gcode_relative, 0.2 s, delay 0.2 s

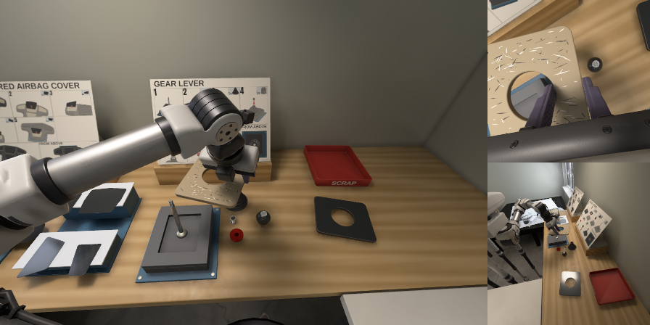R 610 84 234, 41 -5 -91, -11 -99 0, 39. Base. Camera 255 13 576, 76 12 -63, 15 -99 0

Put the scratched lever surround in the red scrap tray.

G91 G1 X25.2 Y-39.5 Z-5.4 A-0.4 B-0.1 C-6.5 S29.7
